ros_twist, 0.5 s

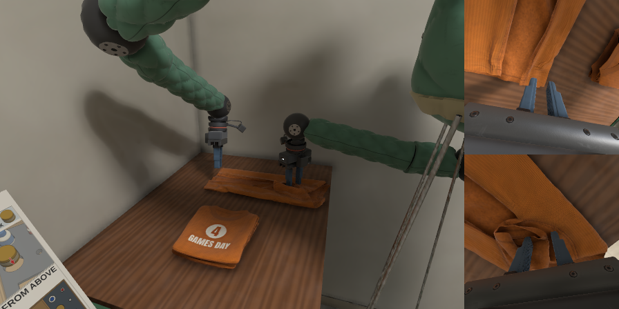R 561 -161 29, 0 0 -100, -16 -99 0, 33. L 765 19 92, -16 20 -97, -61 75 26, 19. Base. Camera 26 562 501, 71 -59 -38, -65 -76 -4

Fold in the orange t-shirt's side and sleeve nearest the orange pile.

right_twist: {linear: {x: 0.000, y: -0.005, z: -0.012}, angular: {x: 0.00, y: 0.00, z: 0.00}}
right_gripper: {position: 0.022}
left_twist: {linear: {x: 0.000, y: 0.000, z: 0.000}, angular: {x: 0.00, y: 0.00, z: 0.00}}
left_gripper: {position: 0.019}
cmd_vel: {linear: {x: 0.000, y: 0.000}, angular: {z: 0.000}}
